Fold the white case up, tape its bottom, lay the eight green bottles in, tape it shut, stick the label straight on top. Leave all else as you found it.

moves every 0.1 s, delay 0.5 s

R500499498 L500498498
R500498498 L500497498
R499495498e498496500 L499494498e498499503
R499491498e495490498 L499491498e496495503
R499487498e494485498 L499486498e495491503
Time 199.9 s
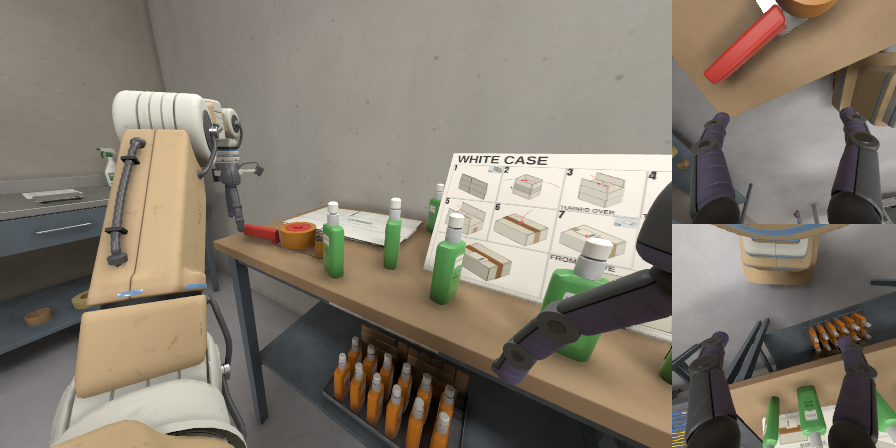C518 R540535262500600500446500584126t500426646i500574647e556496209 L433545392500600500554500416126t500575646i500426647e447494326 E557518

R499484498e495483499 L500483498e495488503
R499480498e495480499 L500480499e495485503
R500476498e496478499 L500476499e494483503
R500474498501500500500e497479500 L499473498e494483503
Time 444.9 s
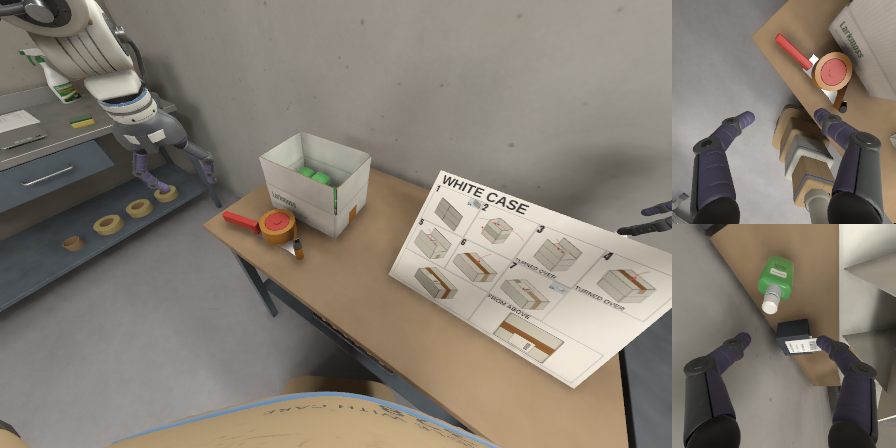C548 R661588325486590542408504460078t500453646i500547647e637523251 L425570340494598517595500532070t500544646i500457646e398495283 E504548

hold
hold
R498498498
R497497498
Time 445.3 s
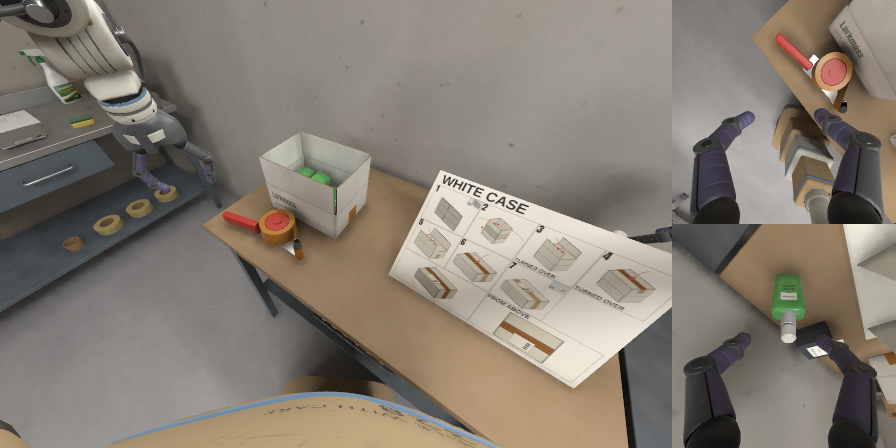C548 R666592323487588545403500474078t500453646i500547647e638526249 L425570340494598517595500532070t500544646i500457646e398495283 E504548

hold
hold
hold
R495507500
R492518502500501500500
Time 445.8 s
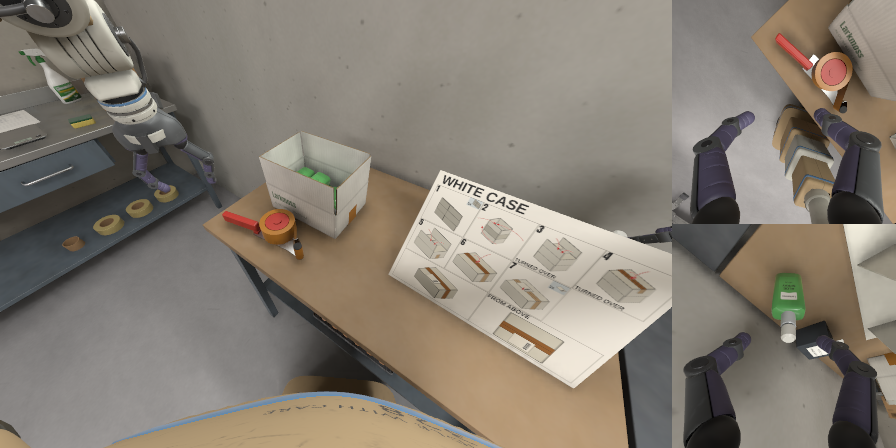C548 R666592323488588545404500474078t500453646i500547647e638526249 L425570340494598517595500532070t500544646i500457646e398495283 E504548

R493527505
R495531507
R496531508
R496528508
R496521506
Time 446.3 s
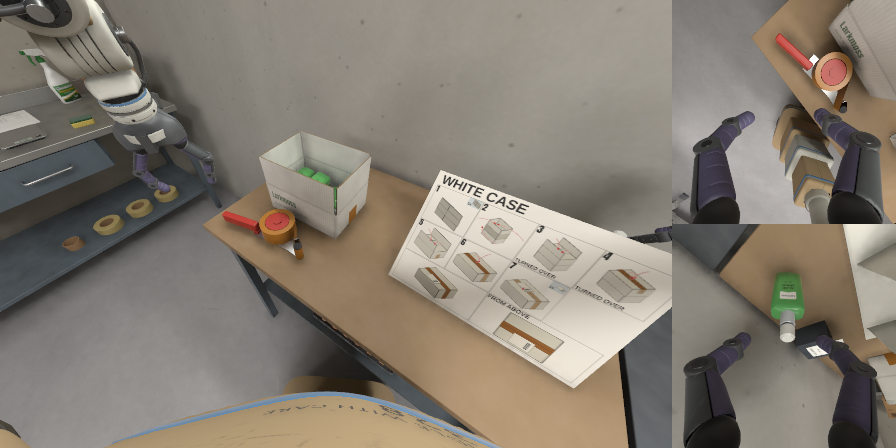C548 R665595323488588545403500474078t500453646i500547647e639528248 L425570340494598517595500532070t500544646i500457646e398495283 E504548

R497515504
R498509502
R498505501
hold
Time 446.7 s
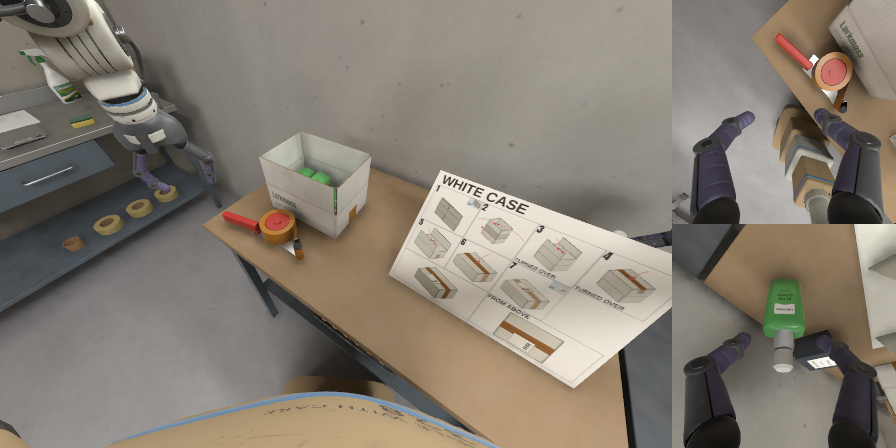C548 R663608326488588545403500474078t500453646i500547647e638534251 L425570340494598517595500532070t500544646i500457646e398495283 E504548

hold
hold
Rt500506500i500495500
hold
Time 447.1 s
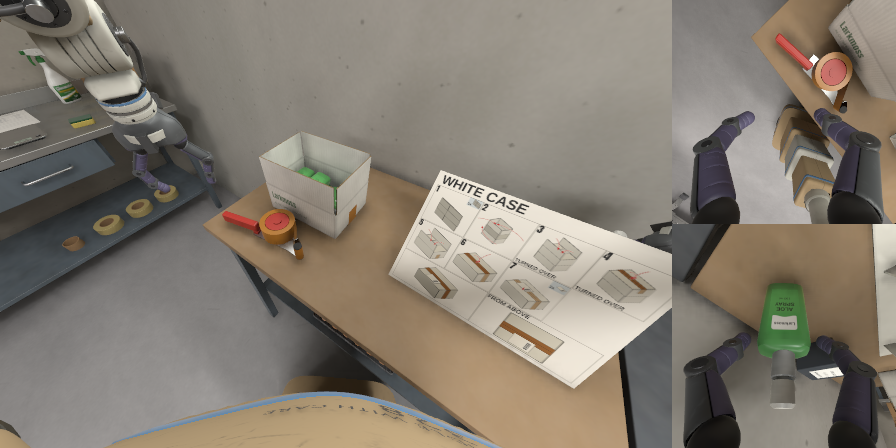C548 R663615329488588545403500474078t500453646i500547647e638536253 L425570340494598517595500532070t500544646i500457646e398495283 E504548

Ri500495500
Rt500505500i500495500
Ri500495500
Rt500505500i500495500
Rt500505500i500495500
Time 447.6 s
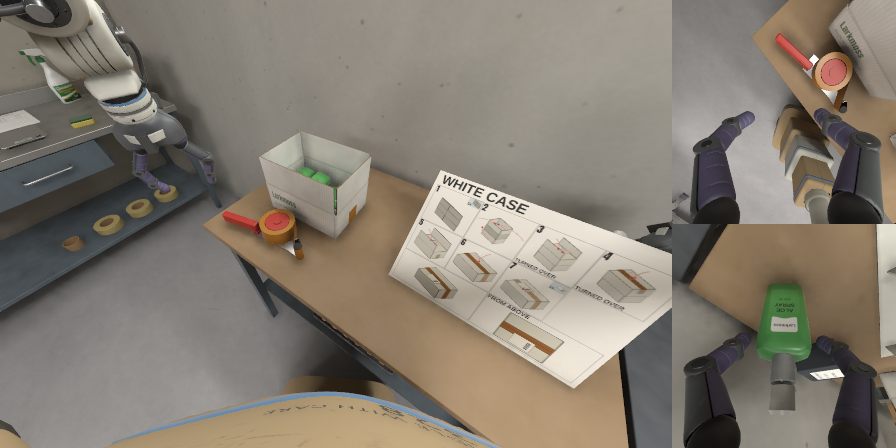C548 R663615329488588545403500475073t500456646i500545647e638536253 L425570340494598517595500532070t500544646i500457646e398495283 E504548

Rt500505500i500495500
Rt500501500i500499500
Rt500508499i500487498
Rt500517496i500474494
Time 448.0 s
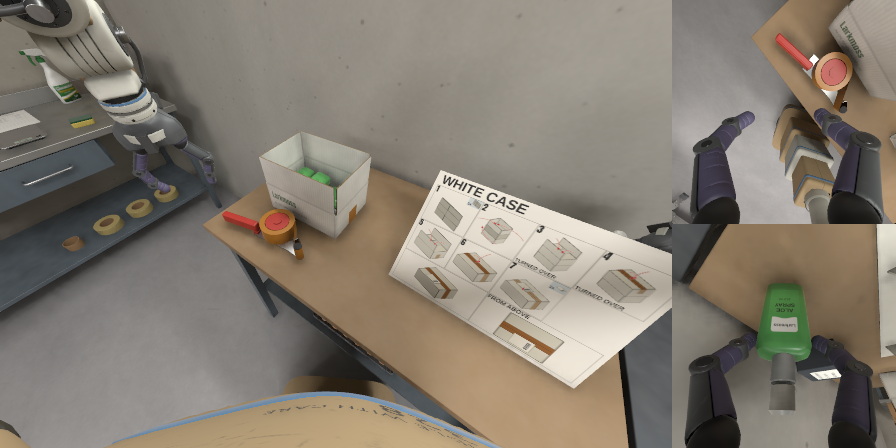C548 R663615329488588545403500475061t500461646i500539647e638536253 L425570340494598517595500532070t500544646i500457646e398495283 E504548

Rt500524494i500466490
R499495498i500468490
R499491498t500524493i500466489
R499482499
R498474499
R498464499
R498457498
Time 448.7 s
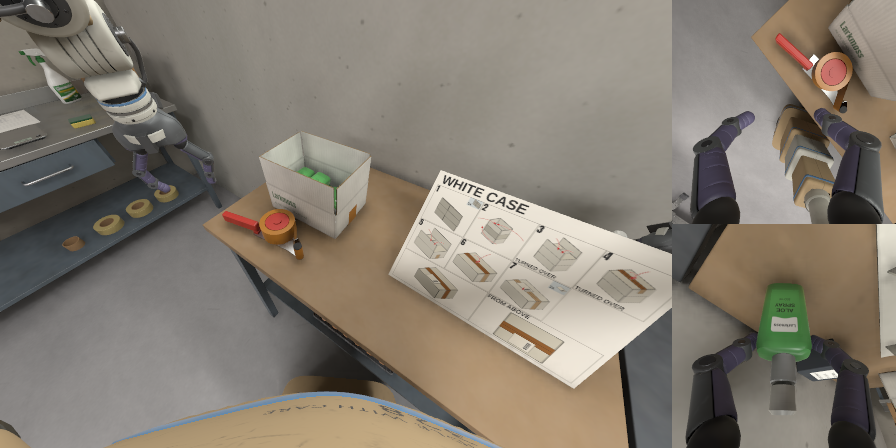C548 R663615329488588545403500475054t500465646i500535646e638536253 L425570340494598517595500532070t500544646i500457646e398495283 E504548

R499452498
R500451499
R500450499
R498451497
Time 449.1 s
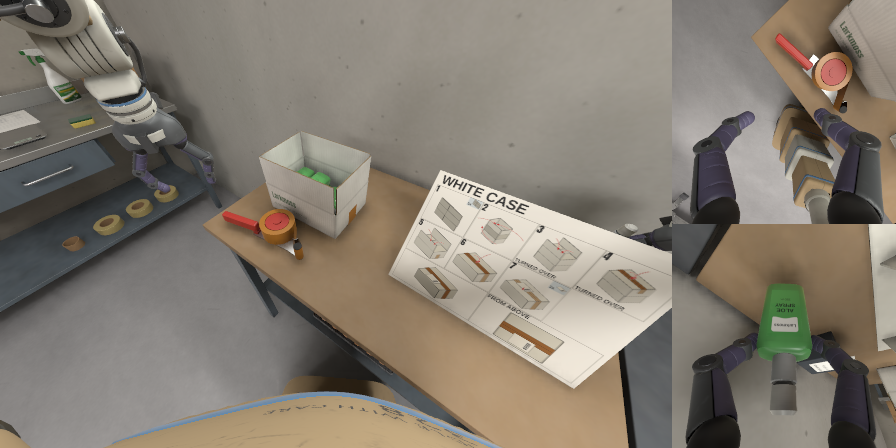C548 R663605329488588546403500475054t500465646i500535646e638532252 L425570340494598517595500532070t500544646i500457646e398495283 E504548

R496455497
R496464499
R496475501
hold
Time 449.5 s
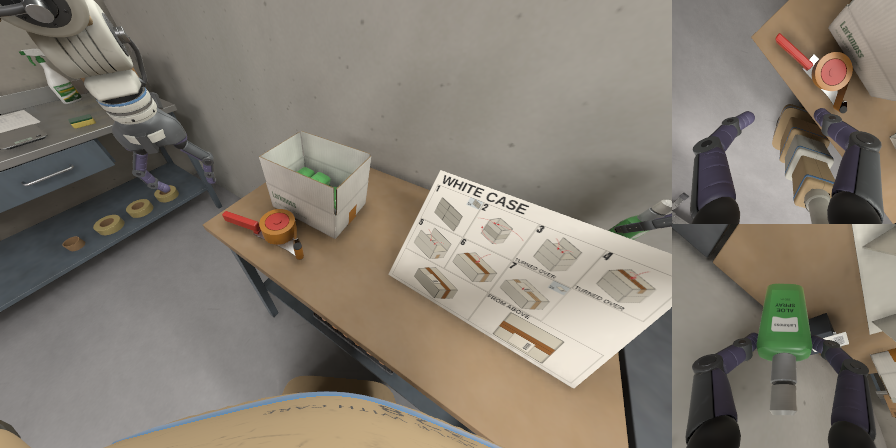C548 R663586329488588546403500475054t500465646i500535646e635523255 L425570340494598517595500532070t500544646i500457646e398495283 E504548

hold
hold
hold
hold
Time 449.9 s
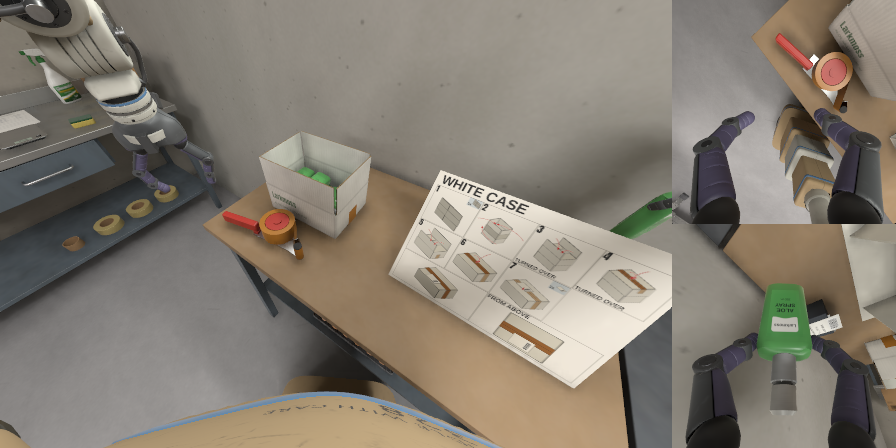C548 R663572329488588546403500475054t500465646i500535646e630515261 L425570340494598517595500532070t500544646i500457646e398495283 E504548

R497497498
hold
R497498497
hold
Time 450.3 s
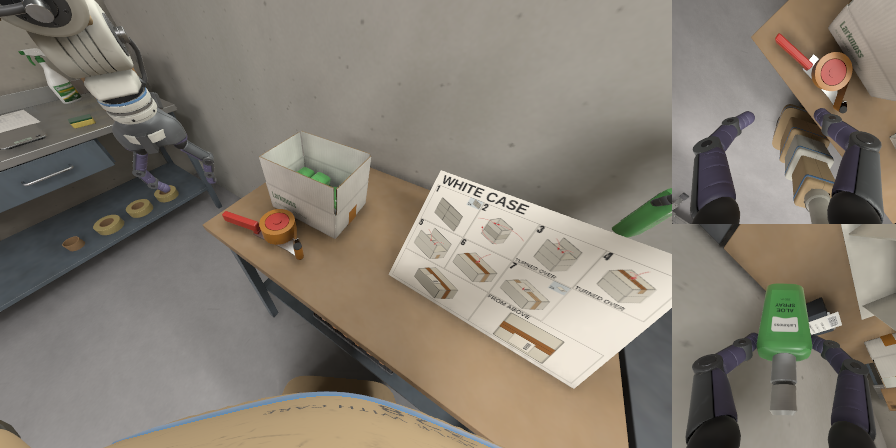C548 R663571329488588545403500475054t500465646i500535646e629515261 L425570339494598517595500532070t500544646i500457646e398495283 E504548

R497498498
hold
hold
B502504498
B506512495
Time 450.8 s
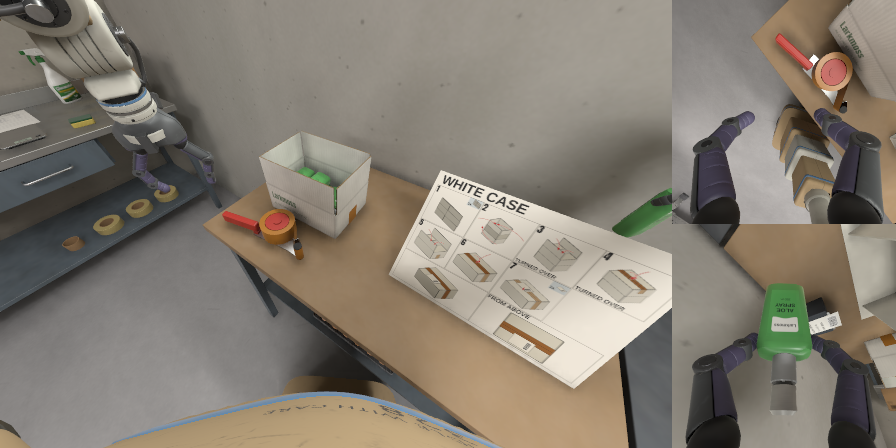C548 R663571329488588545403500475054t500465646i500535646e629515261 L425570339494598517595500532070t500544646i500457646e398495283 E504548

B511521491
B515530488
B519538485
B523546482
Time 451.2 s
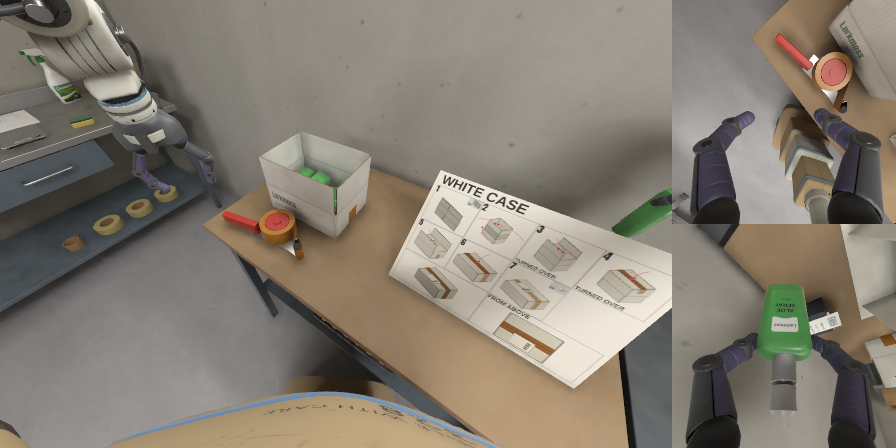C548 R663571329488588545403500474054t500465646i500535646e629515261 L425570340494598517595500532070t500544646i500457646e397495284 E504548

B527552479
B529556477
B531559476
B533563475
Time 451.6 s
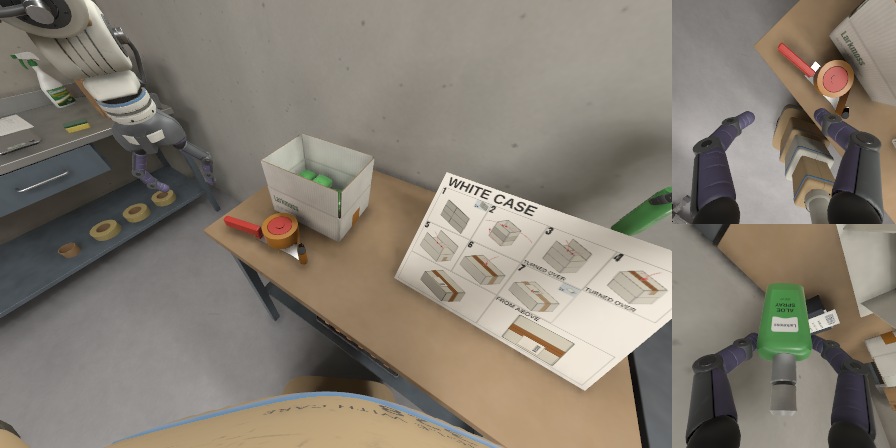C548 R662571329488588545403500474054t500465646i500535646e626514262 L424570340494598517595500532070t500544646i500457646e395495285 E504548

B533562475
B533564474
B531560476
B530557477
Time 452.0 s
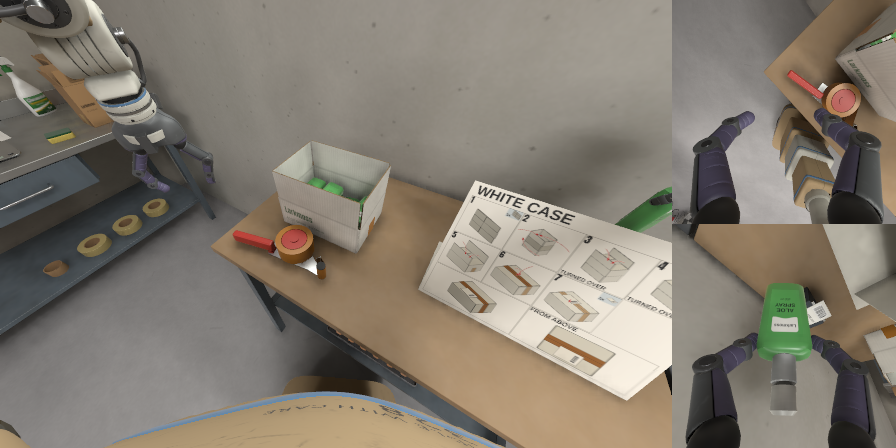C548 R662571329488588545403500474054t500465646i500535646e626515262 L424570340494598517595500532070t500544646i500457646e395495286 E504548

B528553479
B524548481
B520541484
B517533487
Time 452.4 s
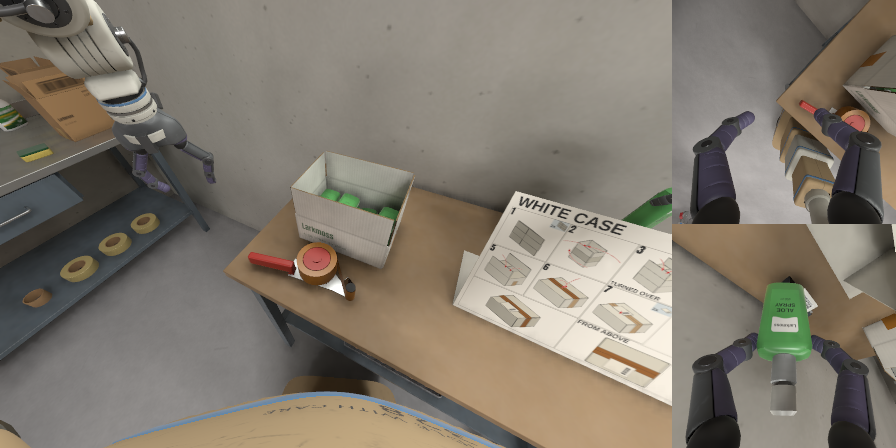C548 R663571329488588545403500474054t500465646i500535646e627515261 L425571340495598517595500532070t500544646i500457646e396495286 E504548

B513524490
B508516493
hold
hold
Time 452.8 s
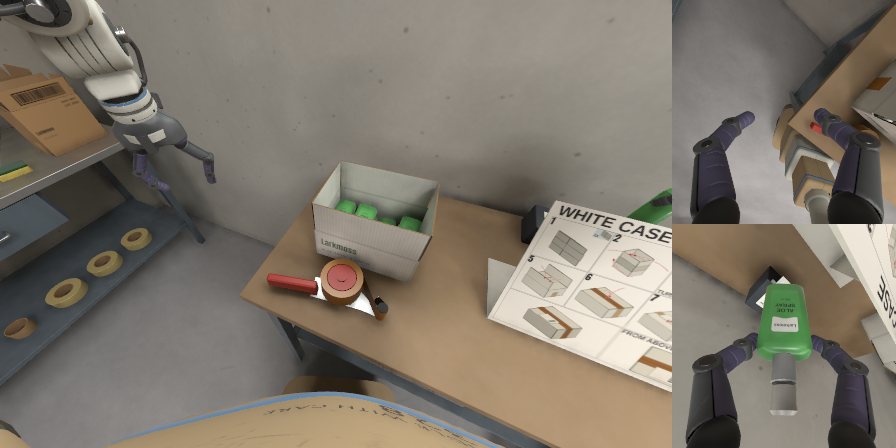C548 R663571328488588545403500475054t500465646i500535646e628515261 L425570339495598517595500532070t500544646i500457646e397495284 E504548

hold
hold
hold
hold
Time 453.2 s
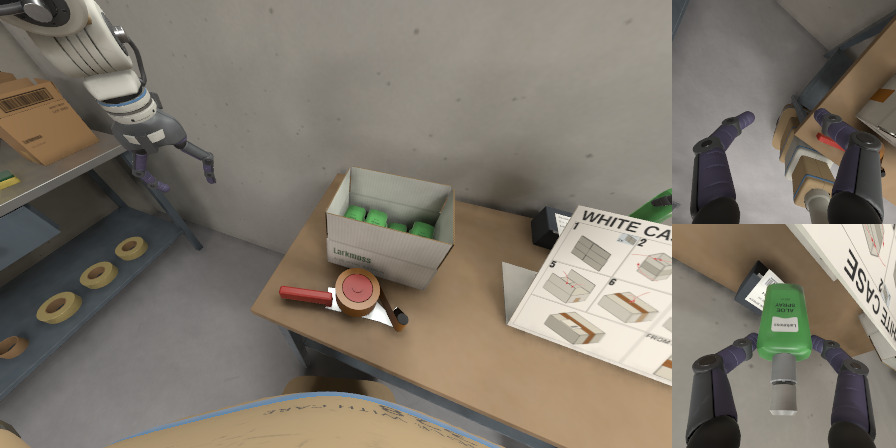C548 R663571328488588545403500475054t500465646i500535646e630515260 L425570339495598517595500532070t500544646i500457646e399494282 E504548

hold
hold
hold
R490495501500495498500
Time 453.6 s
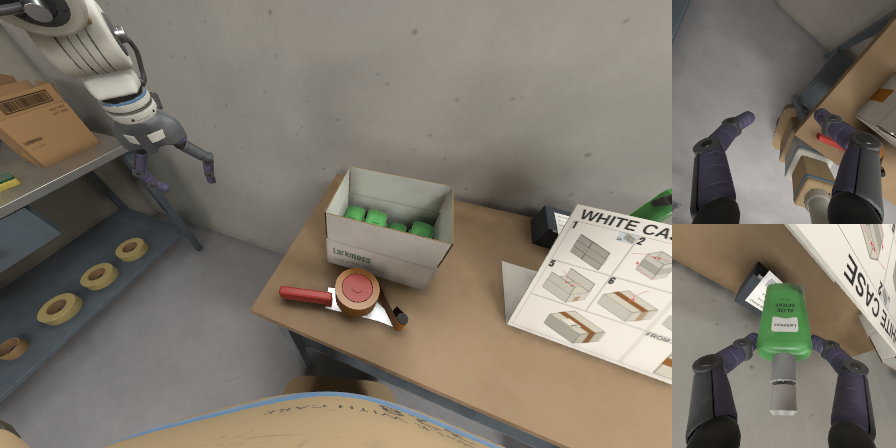C548 R663571329488588545403500475054t500465646i500535646e629515261 L425570340494598517595500532070t500544646i500457646e398495283 E504548

R480492504501489495500
R470488507502483493500
R464486507502479491500
R459485508501477491500
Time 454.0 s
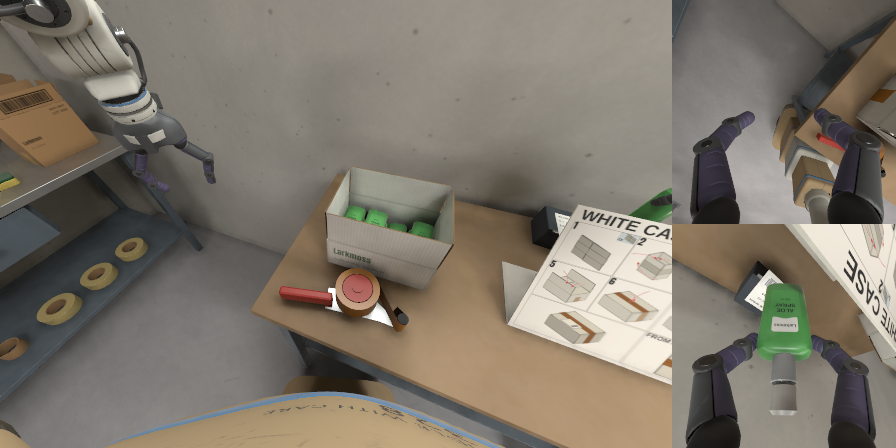C548 R663571329488588545403500474054t500465646i500535646e629515261 L425570339494598517595500532070t500544646i500457646e398495283 E504548

R458485508501476491500
R458486508501477491500
R458486508502477491500e492488503
R456486507502476491500e490486505
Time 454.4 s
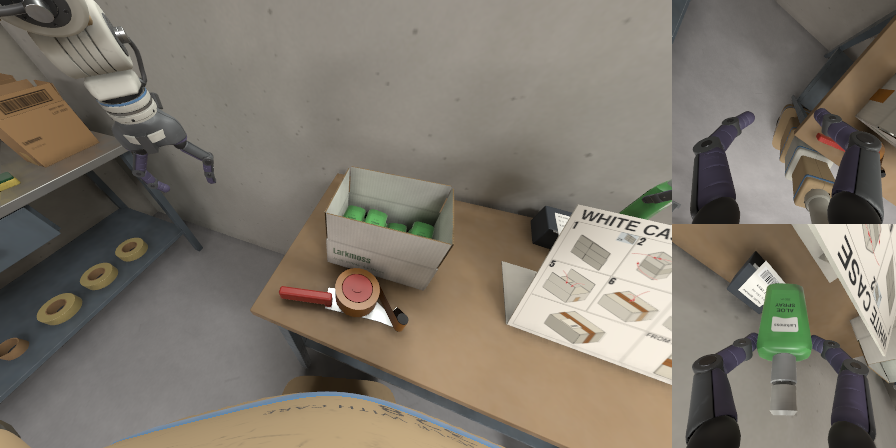C548 R654568331486589545410507458054t500465646i500535646e631513257 L425570339494598517595500532070t500544646i500457646e398495283 E504548

R457487506501477491500e487485508
R456488506501477491500
R455490506501477491500
R454490505501476490500
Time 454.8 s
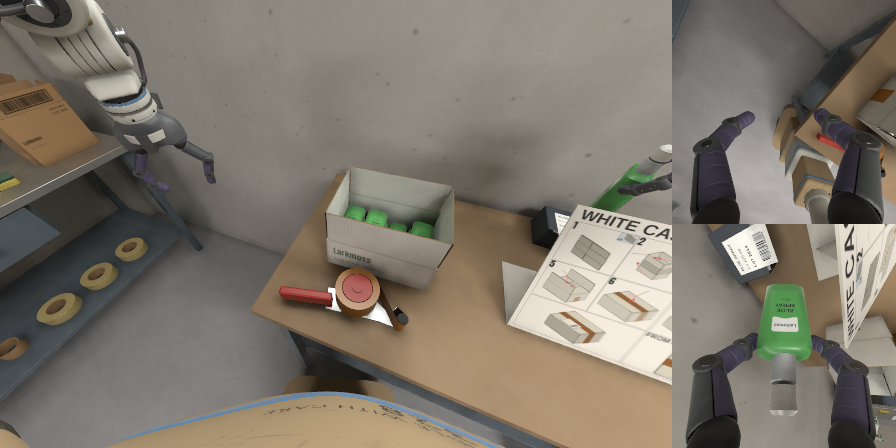C548 R637563336485590541431520430054t500465646i500535646e629508257 L425570340494598517595500532070t500544646i500457646e398495283 E504548

R455490504500477491500
R455491503500477491500
R456493503500477491500
R454494503500477491500
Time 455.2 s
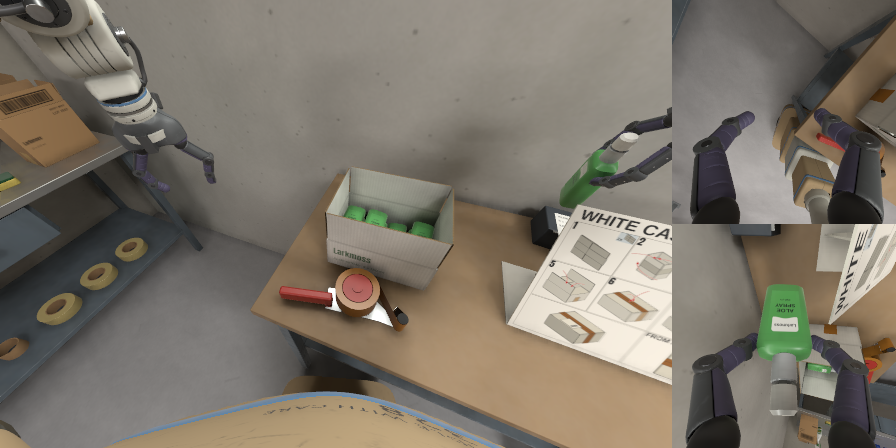C548 R619559339484591537462529412054t500465646i500535646e624503260 L425570339494598517595500532070t500544646i500457646e398495283 E504548

R455495502500477491500
R455496500500477490500
R456497500500477491500
R457498499499477491500
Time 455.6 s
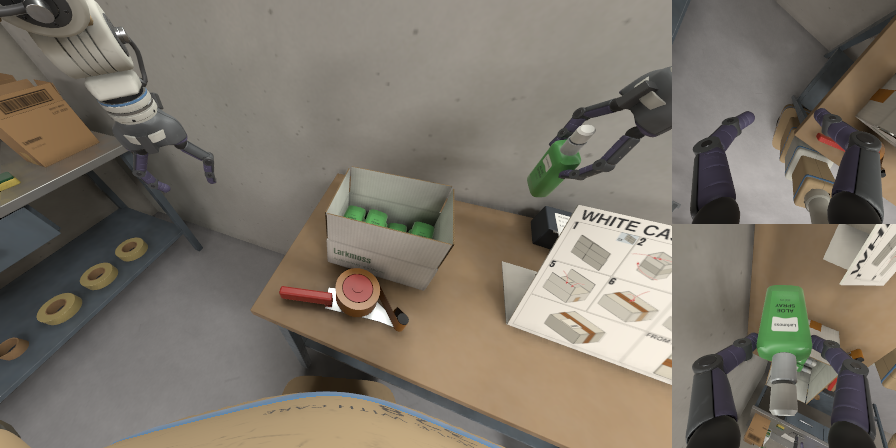C548 R601556341485594532497532405054t500465646i500535646e616497265 L425570339494598517595500532070t500544646i500457646e398495283 E504548

R457499498499477491500e462490513
R458500498499477491500e460490511
R458501497499477491500e459493511
R460502496498478491500
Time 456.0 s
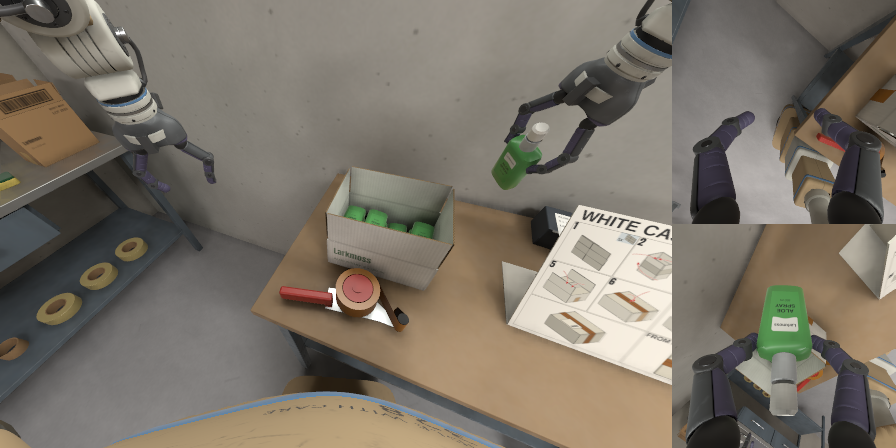C548 R582555342489596527533529410054t500465646i500535646e604493271 L425570339494598517595500532070t500544646i500457646e398495283 E504548

R460504495498477490500
R461505495498477490500
R463505495498478491500
R470505495498482493500
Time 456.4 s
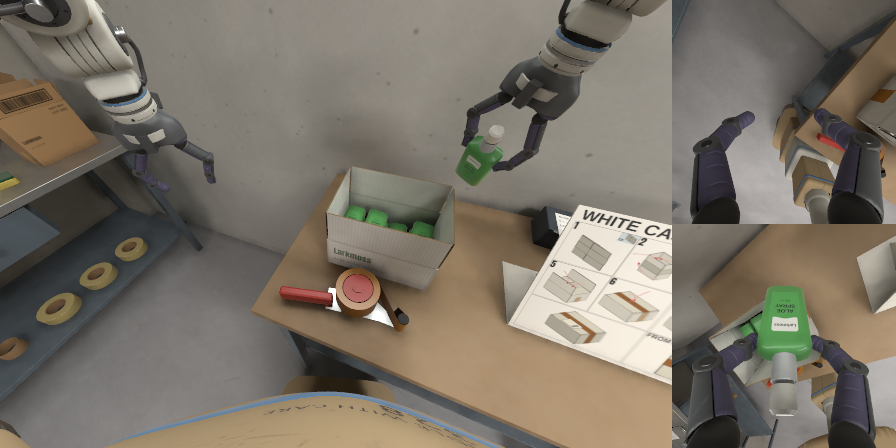C548 R564555342494597522565521427054t500465646i500535646e589488275 L425570339494598517595500532070t500544646i500457646e399494283 E504548

R478504495498486495500
R489502496499492497500
hold
hold
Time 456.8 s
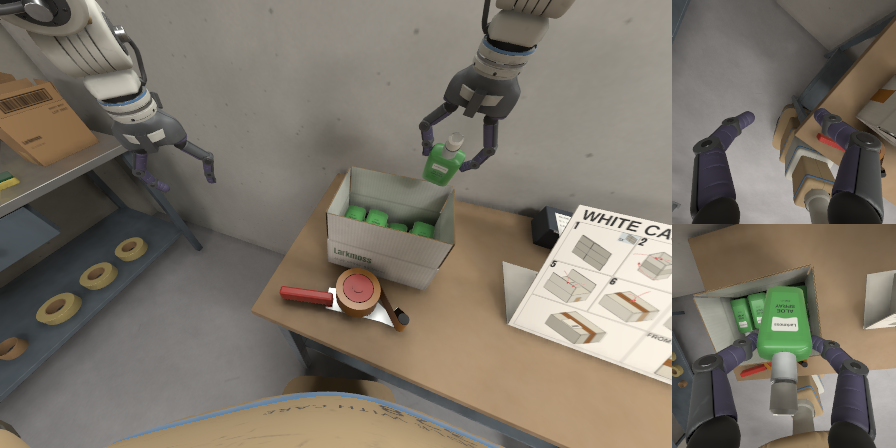C548 R548557340502598518587507452054t500465646i500535646e571488278 L425570339495598517595500532070t500544646i500457646e399494283 E504548

hold
hold
hold
R502499499
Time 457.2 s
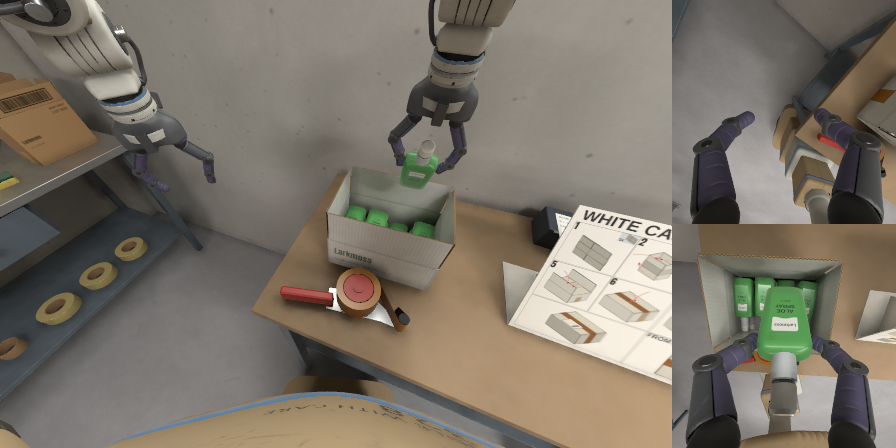C548 R540559339506599516595500468054t500465646i500535646e564489278 L425570339495598517595500532070t500544646i500457646e399494283 E504548

R504499499
hold
R503499498
hold
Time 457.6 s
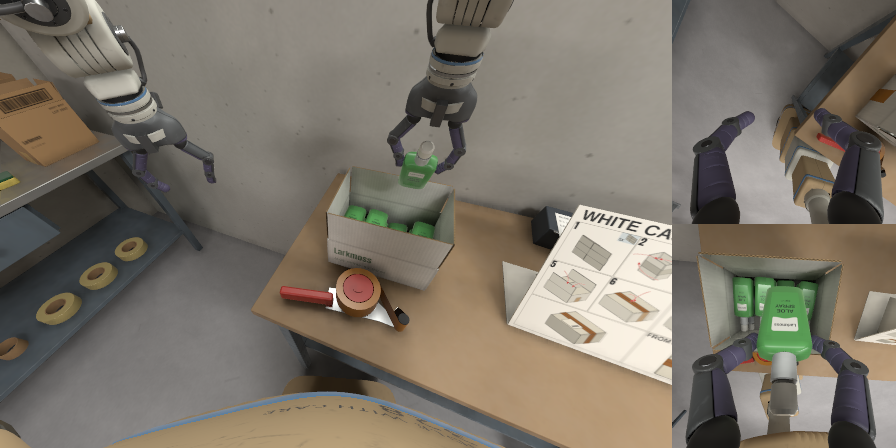C548 R540559339505599516595500468054t500465646i500535646e564489278 L425570339495598517595500532070t500544646i500457646e399495283 E504548

hold
R502509502
R503522506t500521495i500469491
R503533507t500519496i500471492
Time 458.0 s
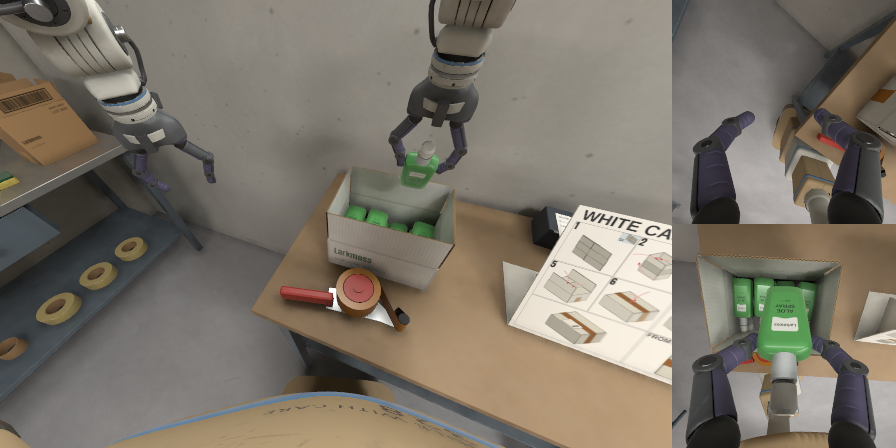C548 R540559340505599516595500468054t500465646i500535646e565489278 L425570339495598517595500532070t500544646i500457646e399494283 E504548

R503539505t500518496i500472492
R503543503i500474493
R504542503t500517496i500475493
R503542504i500475494
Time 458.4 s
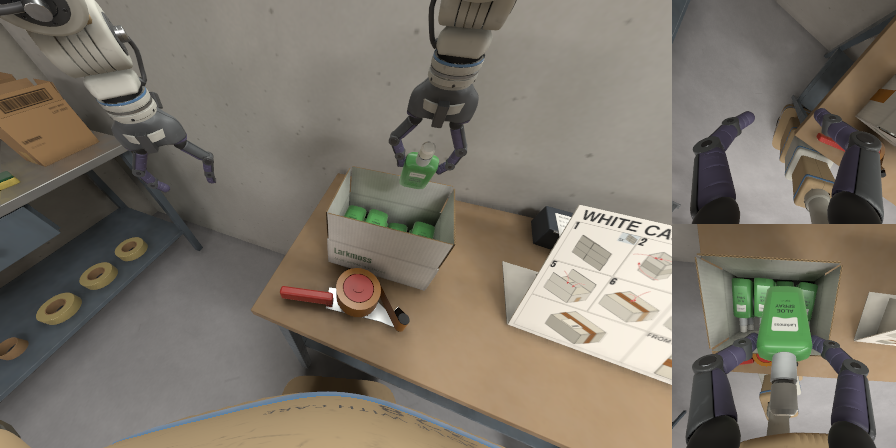C548 R541562341506599516595500468054t500465646i500535646e565491280 L425570339495598517595500532070t500544646i500457646e399495283 E504548

R503540505i500476494
R503538505t500516497
R504533505e501528513
R504527505
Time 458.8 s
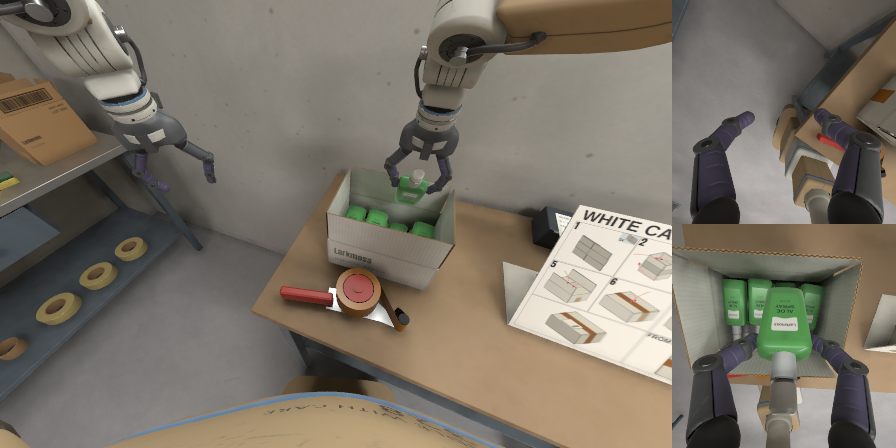C548 R541580343506599516595500468054t500465646i500535646e568500287 L425570339495598517595500532070t500544646i500457646e399494283 E504548

R504521504
R503515504
R502511503
R499508495e502513504
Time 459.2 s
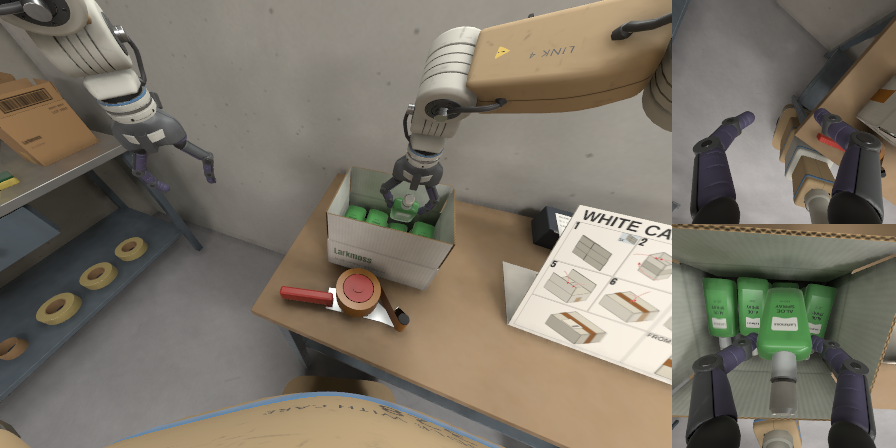C548 R542597346506599516595500468054t500465646i500535647e569510292 L425570339495598517595500532070t500544646i500457646e399494283 E504548

R497508487
R498509486
R498511489
R499512493
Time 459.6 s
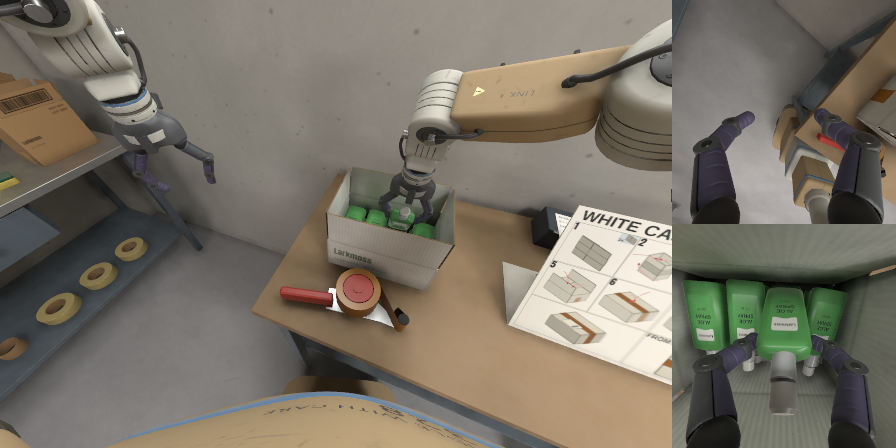C548 R543606349506599516595500468054t500464646i500535647e568516294 L425570339495598517595500532070t500544646i500457646e399495283 E504548

R500513494
R500515495
R501515496
R501512497
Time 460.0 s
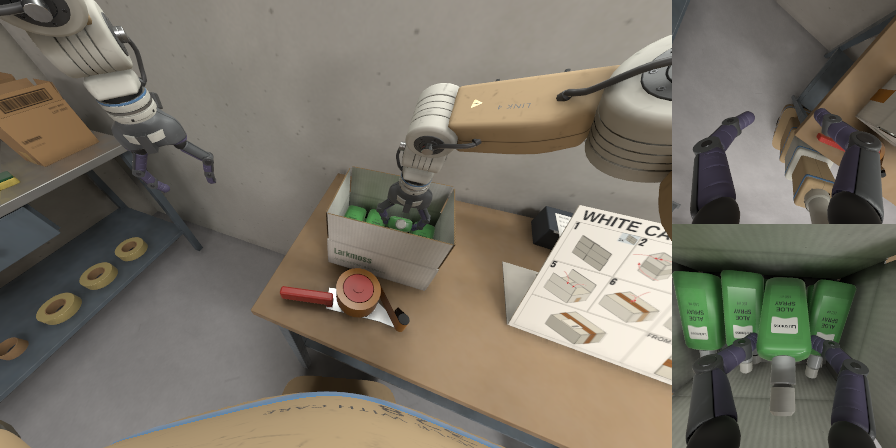C548 R542610345506598517595500468054t500464646i500535646e571519295 L425570339495598517595500532070t500544646i500457646e399495283 E504548

R501507498
R500503499
hold
Ri500478495
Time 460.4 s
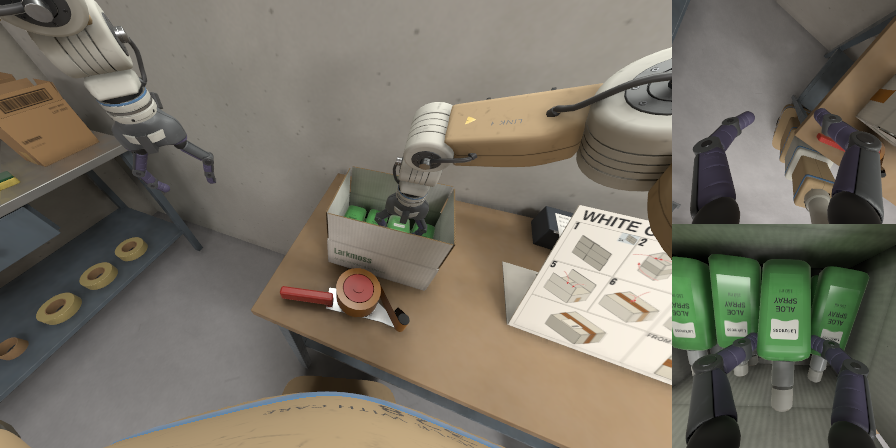C548 R542617344506598516595500468054t500464646i500535647e571523296 L425570339495598517595500532070t500544646i500457646e399495283 E504548

R502500498
hold
Rt500512498i500483497 L502499499t500494500i500506500
Rt500504499i500494499 L509500501499503498500t500488500i500512500
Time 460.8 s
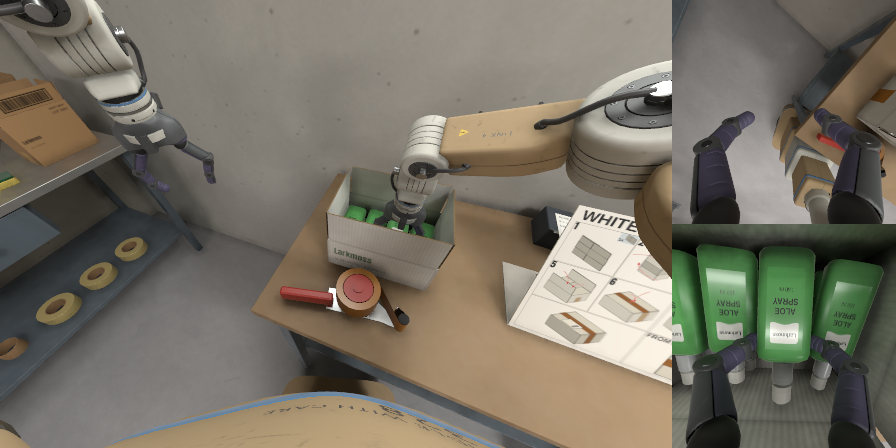C548 R541620343506598516595500468054t500464646i500535646e571525296 L425570339495598517595500532070t500544646i500457646e399495283 E504548

Rt500499500i500501500 L518502504499506495500t500488500i500512500
R501499499t500497500i500503500 L528504507498508491500t500488500i500512500
R501498499t500496500i500505500 L535505509498510489500t500488500i500512500
R501494499t500484500i500518500 L538505509498512489500t500487500i500512500
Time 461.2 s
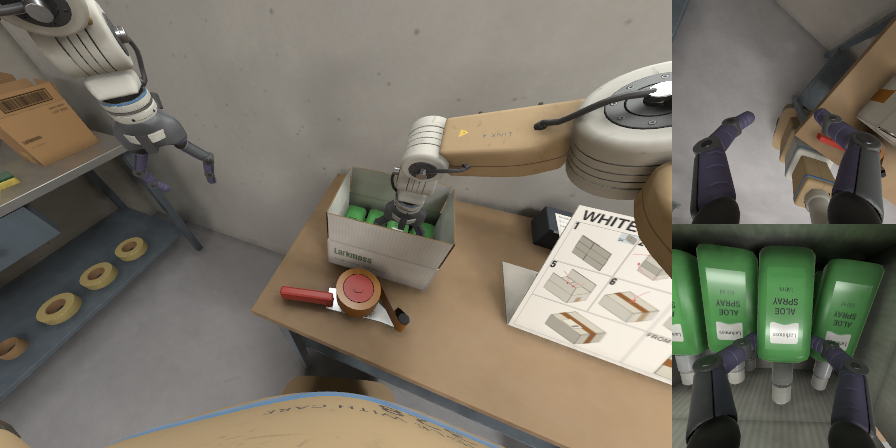C548 R542620343506598516595500468054t500464646i500535646e571525296 L425570339495598517595500532068t500543646i500458646e399495283 E504548

R502487499t500467498i500534499 L538506509499513488500t500494500i500511500
R501475500t500459495i500545495 L538506509499513488500t500494500i500505500
R500464502t500478498i500535494 L537506510500512488500t500499500
R500454503t500494500i500509499 L538505510500513488500t500494498i500505498
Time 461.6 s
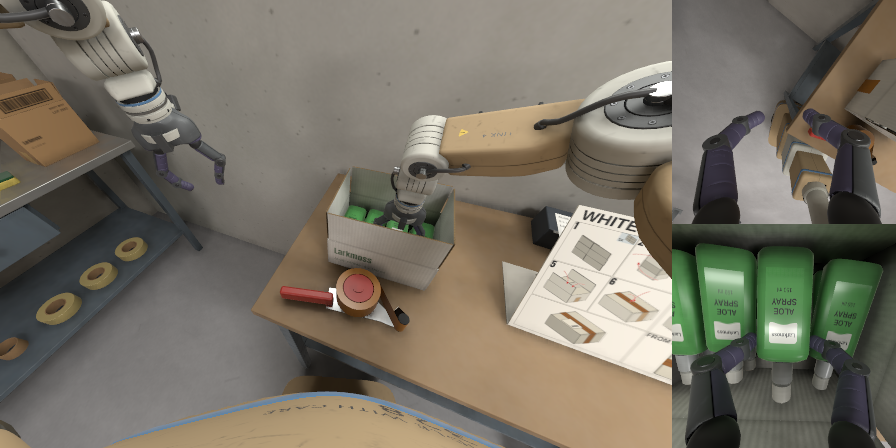C548 R542619343506598516595500468059t500461646i500537646e571524296 L436573343507599514597490521037t500527646i500473646e401497287 E504548

R499448504i500494503 L538506510501513487500t500499500i500501500
R499445504t500504502i500490504 L538506510502513487500t500494498i500508498
R499445504 L538506510502512487500t500491497i500514495
R499445504 L539506509502512487500t500501501i500499501
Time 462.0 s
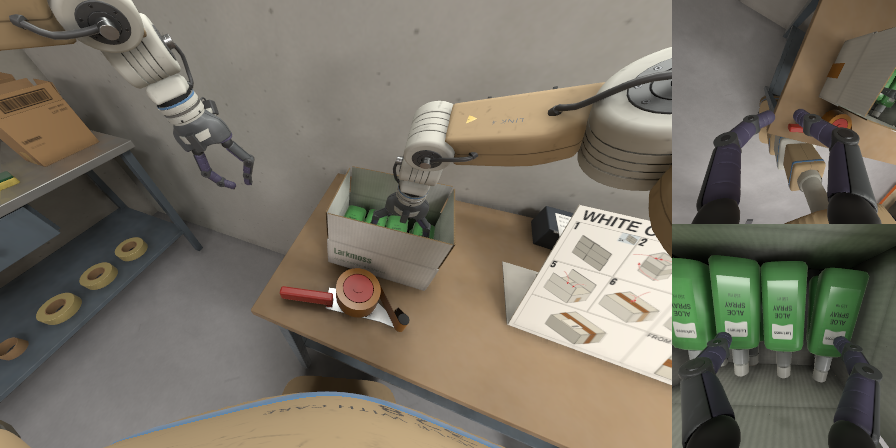C548 R541610344505598517595500468126t500421643i500580643e571519295 L452576347525596509597475504020t500518646i500482647e406502292 E504548

R502449503500500499500 L538507509503512487500t500505502
R518465503505501497500 L538507510504513487500
R536484502510501495500 L537507510504512488500
R548500503511500496500 L532505507503509490500
